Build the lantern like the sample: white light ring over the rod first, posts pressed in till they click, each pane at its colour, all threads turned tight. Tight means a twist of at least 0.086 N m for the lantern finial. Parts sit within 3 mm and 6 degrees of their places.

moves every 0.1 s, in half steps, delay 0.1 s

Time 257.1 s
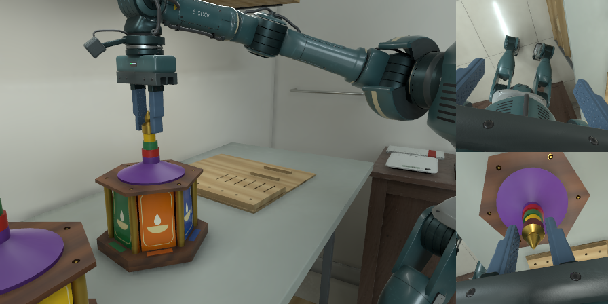C515 R465531400502600500417501556033e521486448 L560477349500600499452501588110e623441315

R500500500500392500500
R501498498500392500500
R500500500500392500500
R500500500500392500500
R499500502500390500500
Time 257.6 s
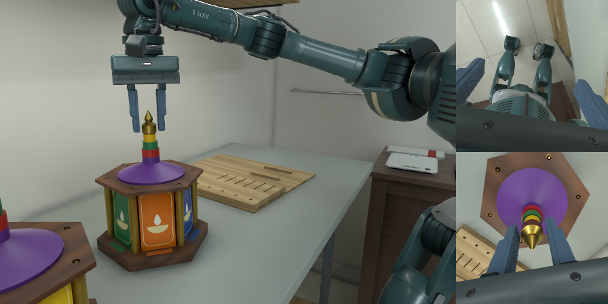C515 R465531400502600501405502468033e520487448 L560476349500600499452501588110e623441315

R500500500500392500500
R500502500500392500500e500498500
R500500500500392500500
R500498500500392500496
R500500500500392500500
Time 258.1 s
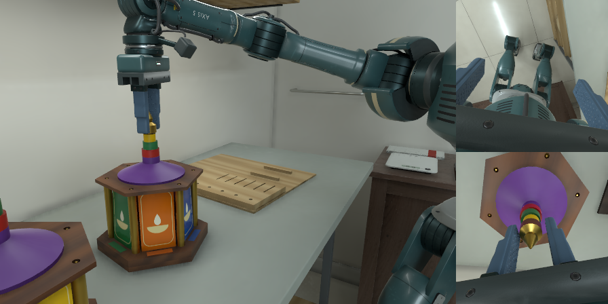C515 R465531400501600501488501401033e520488448 L560477349500600499452501588110e623441315

R500502500500398500496
R500500500501436498500
R499500497500478500496
hold
R499500497500500500496
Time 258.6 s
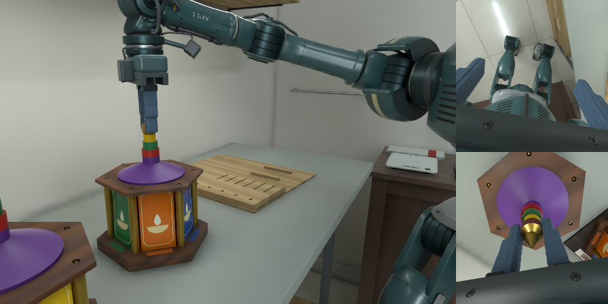C515 R465531400502600501545500411025e520489448 L560476349500600499452501588110e623441315

hold
R499500497500500500505
R499500497499508502500
R499500497499546502500
R499500497500588500500
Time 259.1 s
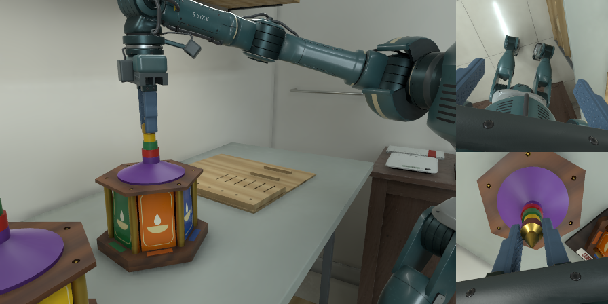C515 R465531400502600501540500408025e520489448 L560476349500600499452501588110e623441315

R499500497500606500500
R501500498500610500500e503490499
R501500498499610502500
R501500498502610501500
R501502498500608500500
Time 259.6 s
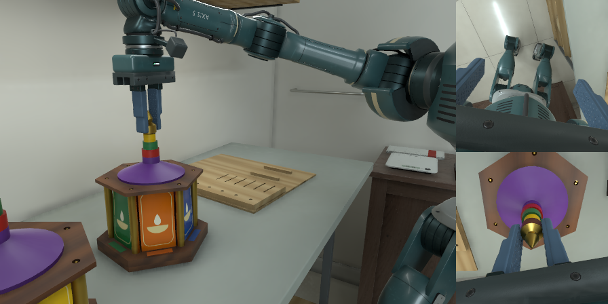C515 R465531400502600501446502416025e520487448 L559477349500600499452501588110e623441315

R501502498500608500500
R501502498500608500500
R501502498500608500500
R501502498500608500500
R501502498500610500500e504490502
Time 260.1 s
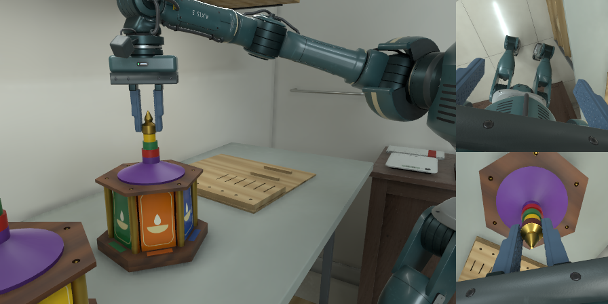C515 R465531400502600501400502492025e520487448 L560477349500600499452501588110e623441315

R501502498500610500500
R502502496502608501500
R502502496502608501500
R502502496500608500500
R501502498500608500500
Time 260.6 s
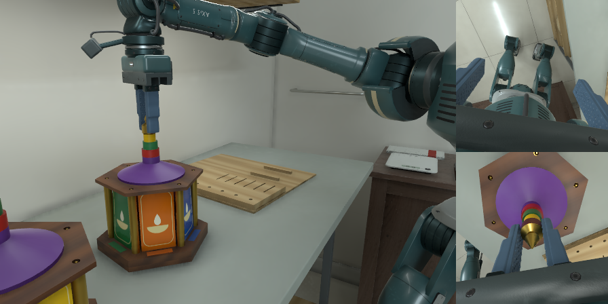C515 R465531400502600501442501581025e521485448 L559477349500600499452501588110e623441315

R501502498500608500500
R502502496500608500500e504488500
R502502496500608500500
R502502496502608501500
R501502498502608501500
